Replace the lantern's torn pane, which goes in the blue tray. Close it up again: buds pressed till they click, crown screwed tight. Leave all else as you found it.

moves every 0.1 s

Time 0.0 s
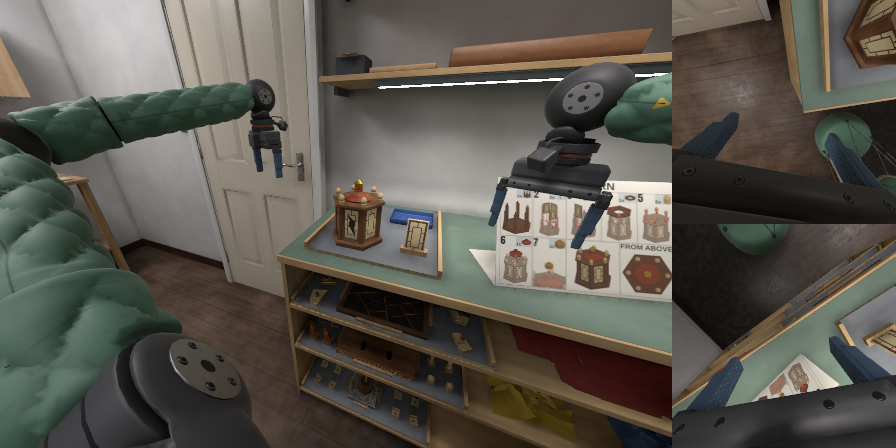C526 R586548341500600500428500570110e659511239 L441540430500600500572500430110e354510342

R500499498 L500498498
B503503497
B510512491
B519523482
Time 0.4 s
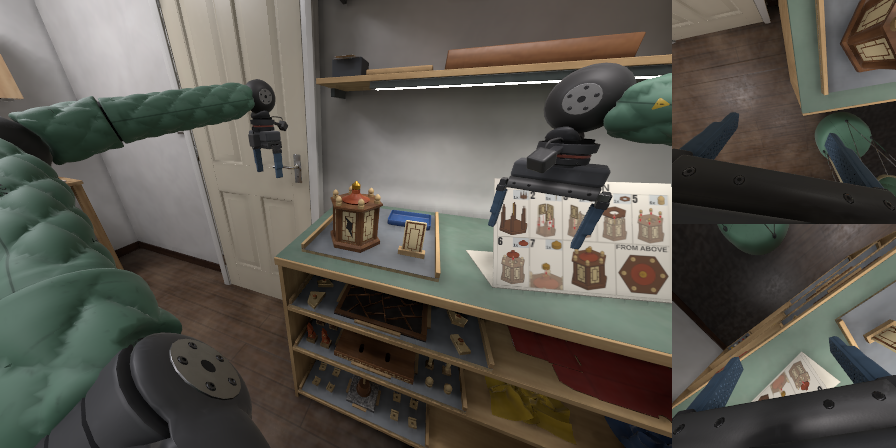C526 R586548342500600500428500570110e659511240 L441539431500600500572500430110e353510341

B527532475
B533538470
B535541468
B533539470
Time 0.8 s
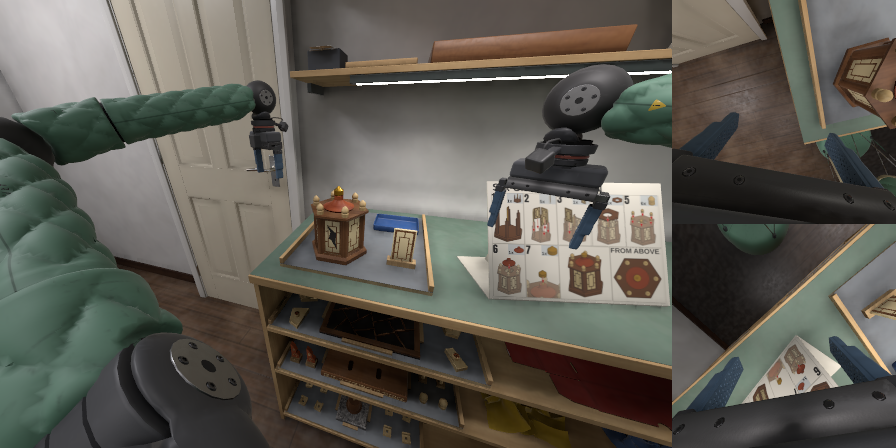C527 R586549341500600499428501570110e659511237 L441542431500600499572499430110e353510338

R500496494 B528533474
B521525480
B512514489
hold
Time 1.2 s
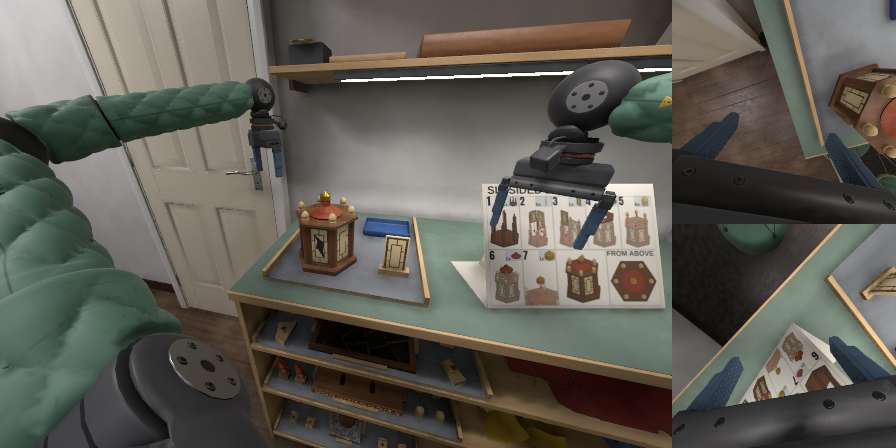C527 R586548340500600499428500570110e659510236 L441541429500600500572500430110e353509340

hold
hold
hold
L500502502
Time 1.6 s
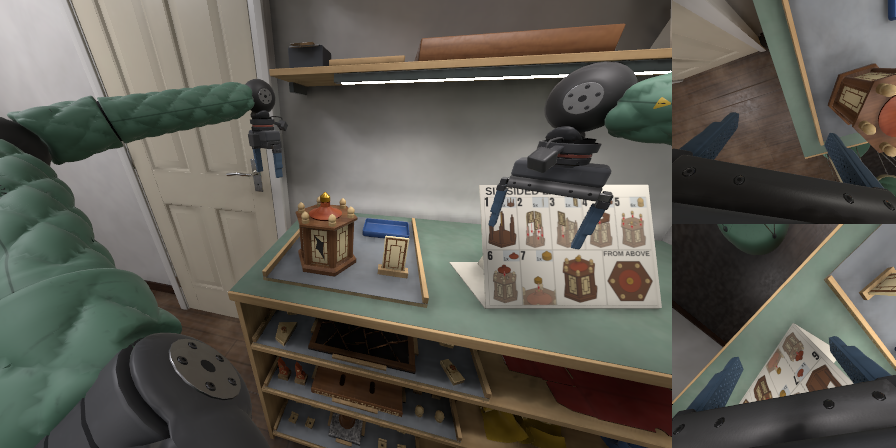C526 R586548341500600500428500570110e659511239 L441540430500600500572500430110e354510342

hold
hold
hold
R488499503499505506460 L507497493500508500460
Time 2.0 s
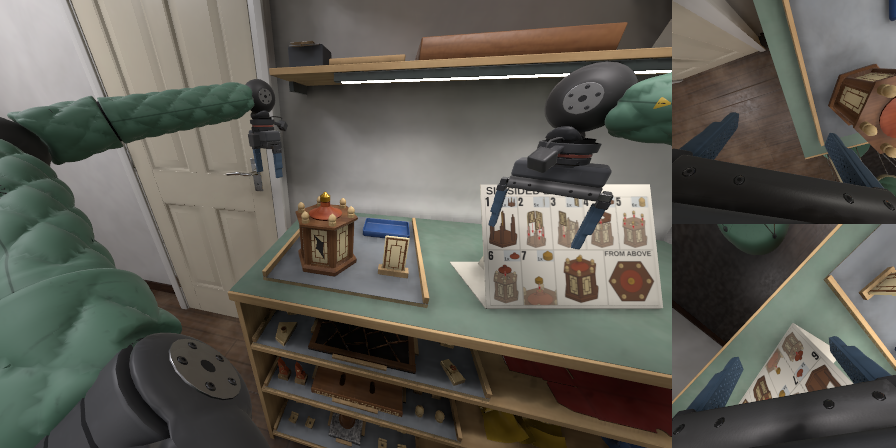C526 R586548341499600500429500570110e659511239 L441540430500600500571500430110e354510342

R477501510498510513460 L514497489500515500460e506498507
R471502514497512516460 L517497487500519500460e508488503
R472501512498512516460 L517495486500519500460e507491504
R471500511498512516460 L517495485500519500464e506503510
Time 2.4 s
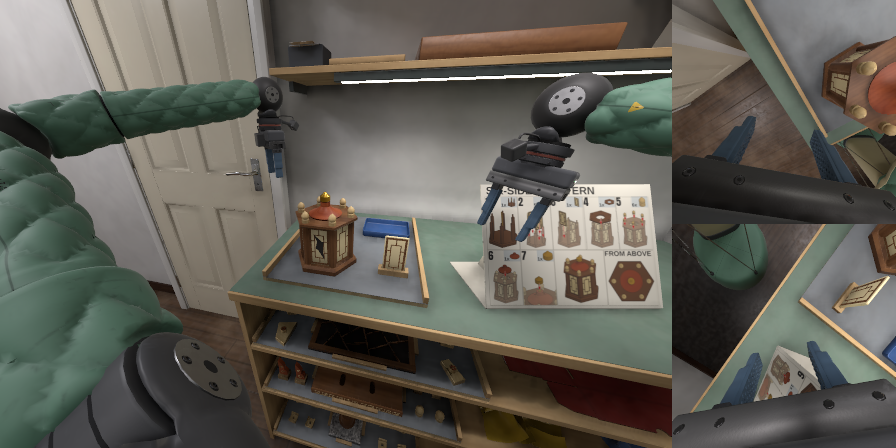C526 R574549346478597498443489581047e658516244 L448540425500600499550500413062e355507342

R472499512498512516460 L517495485500519499500e505510513
R471500513498512516463 L517495486500519499500e506509513
R471499513498512516500 L517496486500519500500e508497509
R473500513498512516500 L517496486500519500500e509487504
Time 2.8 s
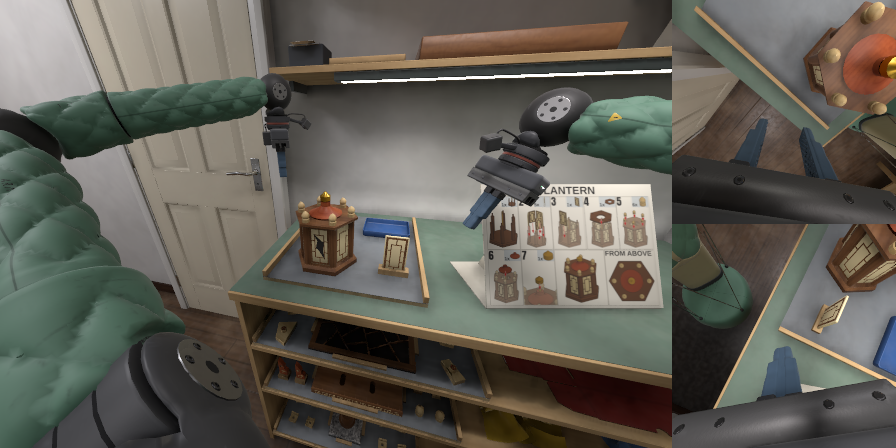C526 R562549352456590500461482590000e657523249 L455539420500600500524500403042e357508344

R474499512498512516500 L518494485500519500500e509491506
R473499512497513517500 L518495484500519500500e508502511
R473498514498512516500 L517496486500519499500e508507514
R472499515498512516500 L516496487500519499500
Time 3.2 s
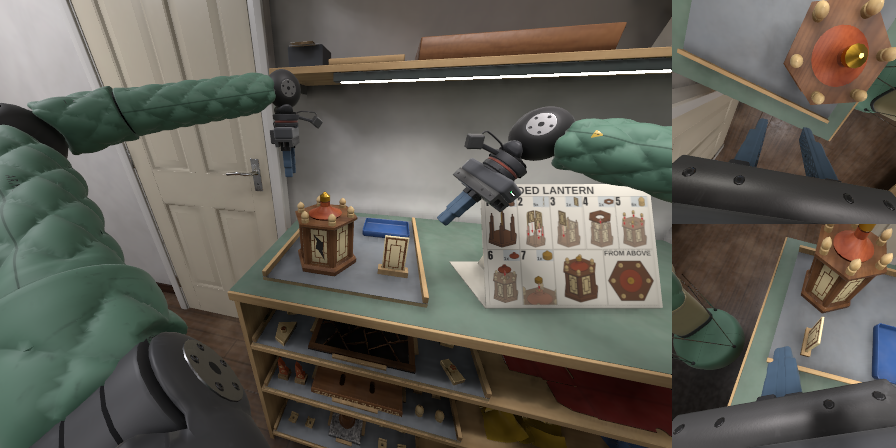C526 R551549358437578506483479596000e657531253 L463537415500600500496500400042e359506346

R472499514498512516500 L517496486500519500500
R473498513498513517500 L517495485500519500500
R475497513498512516500e498520509 L517495485500519500500
R475497513498512516500 L517496486500519499500
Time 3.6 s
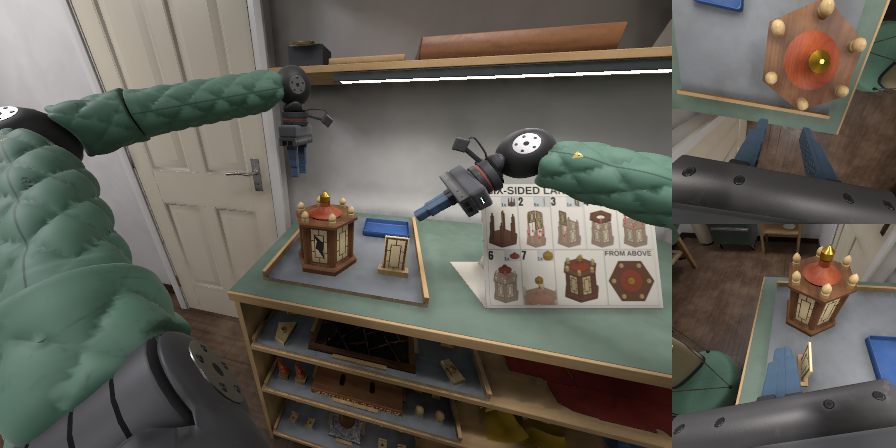C526 R540549365423562515505482598000e657539257 L470536409500600500469500405042e361508350

R473498514498512516500 L517496486500519499500
R474499514498512516500 L517496486500519500500
R474498515498513516500 L517495486500519500500
R476498514498513516500 L518495485500519500500
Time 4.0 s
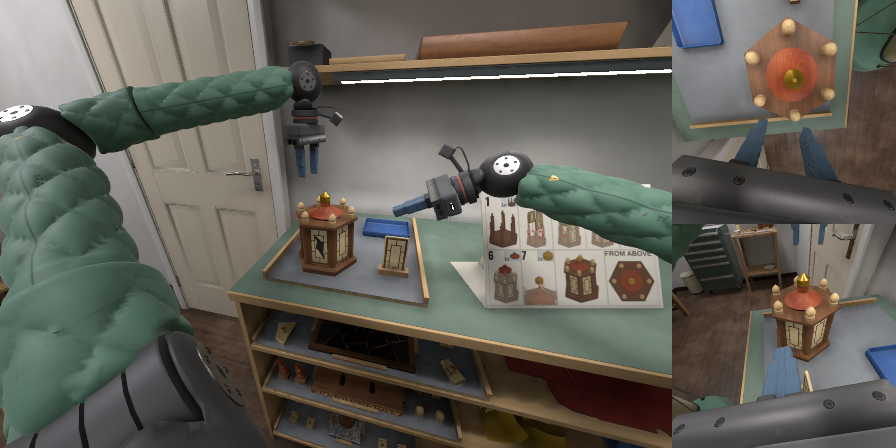C526 R529549371415545528525489596000e655546260 L477535405500600500444500417042e364507353

R475497514498512516500 L517495485500519499500
R475497514498512516500 L517495485500519499500
R477498514498512515500 L517496486500519499500
R486498508499508510500 L517496486500519500500
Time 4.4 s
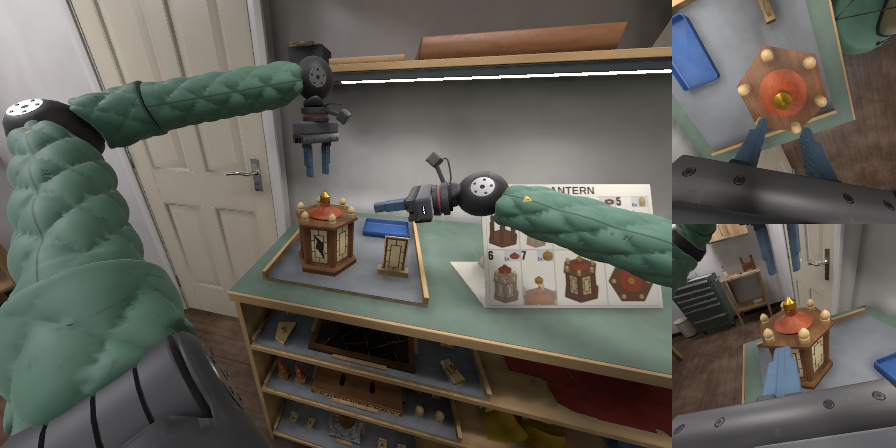C526 R519549377413527541542500591000e653550264 L485534399500600500424500435042e368504355

L516496487500518500500
L511496491500511500500
hold
L500498498
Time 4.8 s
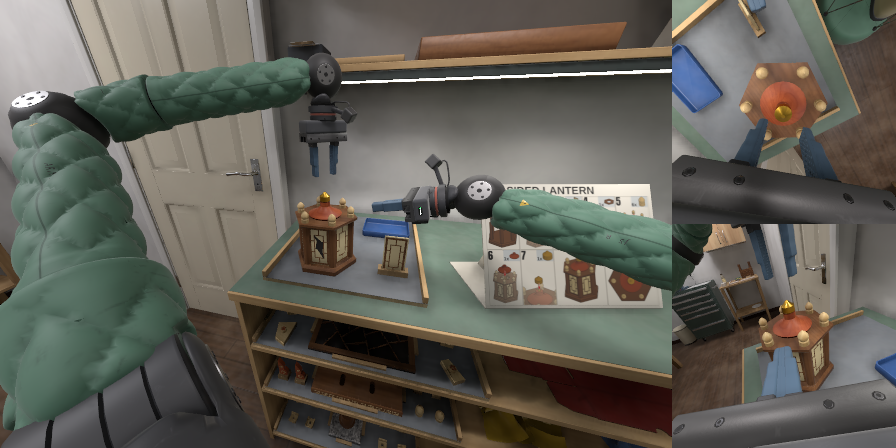C526 R519549377413526542543500590000e653551264 L488533397500600500416500446042e371501357

L499499499500500499500
hold
R500498498 L500498498
L500497497
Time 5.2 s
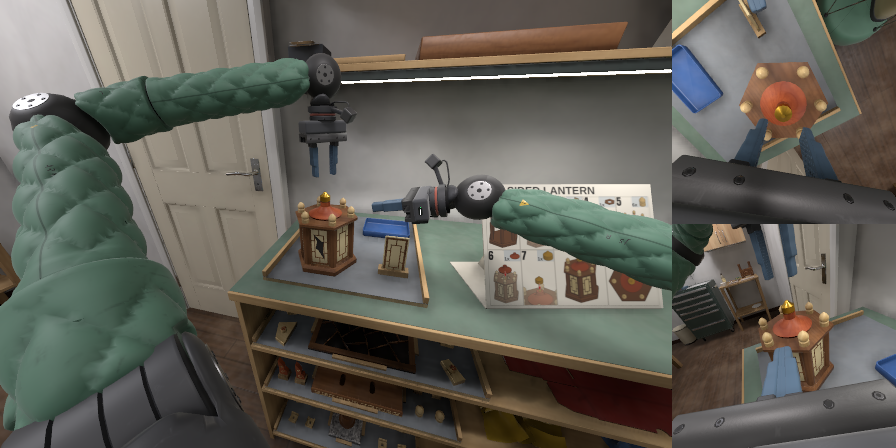C526 R519549377413526542543500590000e653551264 L488533397501600500416500446042e371502357

R500497497 L500496496
R500497497 L500496497
hold
hold
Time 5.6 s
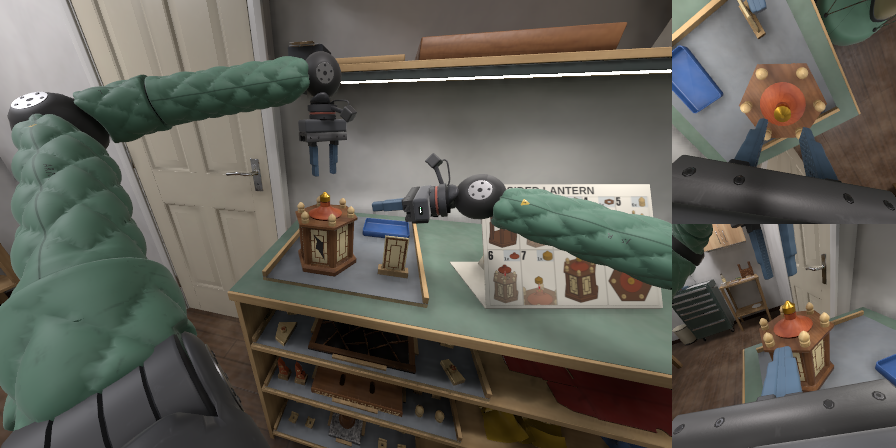C526 R519548377413526542543500590000e653550264 L488533396501600500416500446042e371502356

R498499500 L500500499
R487503505 L500509499
R474508512e482500524 L500520499
R466510516 L499526500
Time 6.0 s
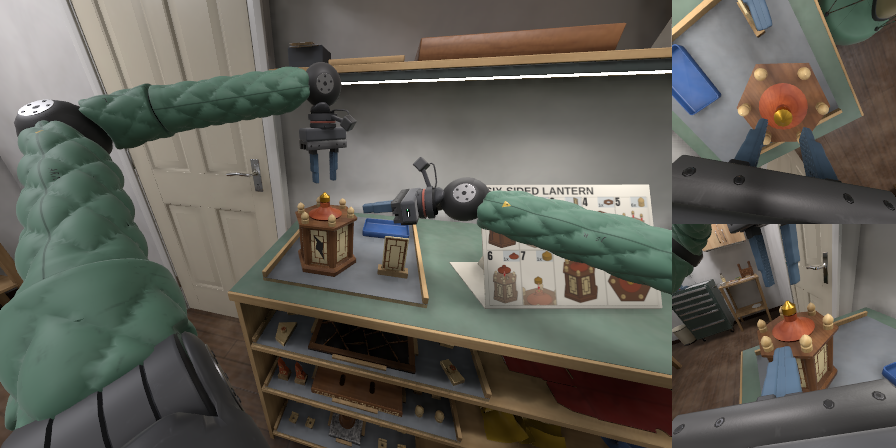C526 R512551381413526542543500590000e650550268 L488539397500600500416500446042e370505358

R465509516500501500500 L499527500
R469510513 L500525499501500501500
R474508511 L501522498
R483511506 L500515497
